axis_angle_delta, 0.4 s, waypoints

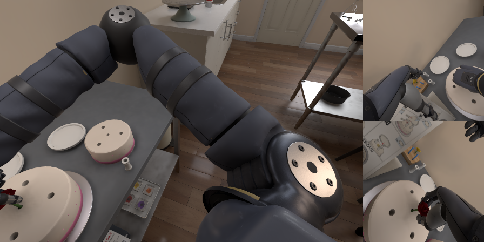R 485 80 132, 12 -21 -97, 86 52 -1, 16, tips 15 28 124, 24 63 125, 7 55 125, -10 41 63, -22 39 57. L 482 204 306, 0 0 -100, -100 0 0, 96, tips 15 12 123, 21 -106 124, 4 -106 125, -13 -107 122, -28 -104 102. Base. Head -50 45. Camera 102 -62 512, 45 -54 -71, -77 -64 0

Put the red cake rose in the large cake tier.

right position: 0.0 0.0 -2.8; rotation: -0.78 -0.63 0.00 0.5; gripper: 0.2; thumb: 0.0 0.3 -0.1; index: 0.0 -0.2 0.0; middle: 0.0 -0.1 0.0; ring: 0.0 0.0 0.0; little: 0.0 0.0 0.0
left position: 0.0 0.0 0.0
base: 0.0 0.0 0.0
head: 0.1 -0.1
